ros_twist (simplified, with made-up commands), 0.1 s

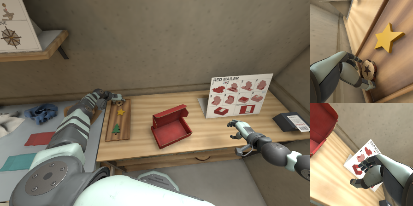R 439 -292 990, 25 6 -97, 94 22 26, 40, tips 13 13 105, 18 66 106, 3 66 105, -10 66 102. L 591 431 800, 27 14 -95, -49 87 0, 47, tips 12 1 104, 12 -80 105, 6 -37 62, -8 -33 56. Base. Head 14 53. Camera 126 18 1524, 58 15 -80, 25 -97 0

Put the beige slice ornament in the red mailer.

right_twist: {linear: {x: -0.001, y: -0.004, z: -0.001}, angular: {x: 0.00, y: 0.00, z: 0.00}}
right_gripper: {position: 0.040}
right_thumb: {thumb_x: 0.000, thumb_y: 0.000, thumb_z: 0.000}
right_index: {index_x: 0.000, index_y: 0.000, index_z: 0.000}
right_middle: {middle_x: 0.000, middle_y: 0.000, middle_z: 0.000}
right_ring: {ring_x: 0.000, ring_y: 0.000, ring_z: 0.000}
left_twist: {linear: {x: 0.000, y: 0.000, z: 0.000}, angular: {x: 0.00, y: 0.00, z: 0.00}}
left_gripper: {position: 0.047}
left_thumb: {thumb_x: 0.000, thumb_y: 0.000, thumb_z: 0.000}
left_index: {index_x: 0.000, index_y: 0.000, index_z: 0.000}
left_middle: {middle_x: 0.000, middle_y: 0.000, middle_z: 0.000}
left_ring: {ring_x: 0.000, ring_y: 0.000, ring_z: 0.000}
cmd_vel: {linear: {x: 0.000, y: 0.000}, angular: {z: 0.00}}
head: {pan: 0.00, tilt: 0.00}
